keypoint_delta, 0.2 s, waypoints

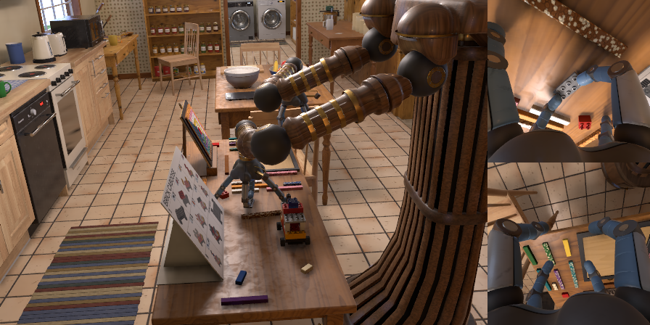R 208 720 2111, 0 100 -1, -80 0 -60, 109, tips 0 -64 179, 63 0 179, 0 65 179, -65 0 179. L -14 829 1561, 0 100 0, -17 0 -98, 48, tips 0 34 164, 135 0 166, 0 -34 164, -134 0 167. Base. Camera 1598, -2 39 92, 100 4 0

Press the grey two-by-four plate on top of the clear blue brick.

R500500500t500500500i500500500m500500500r500500500 L500489500502500515497500486t500496498i492500505m500507496r508500505
